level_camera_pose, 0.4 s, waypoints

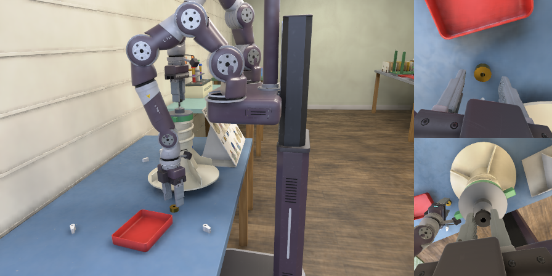R -115 196 1175, 0 100 -1, 46 1 89, 25. L -132 505 956, 1 100 1, -68 0 73, 56. Base. Camera 548, -1 29 96, 100 4 0
R471549544500600499546501589025 L467626489501600501432500573056 B500500500

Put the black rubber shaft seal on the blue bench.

R460551556499600500501500600000 L465605495501600500436501577056
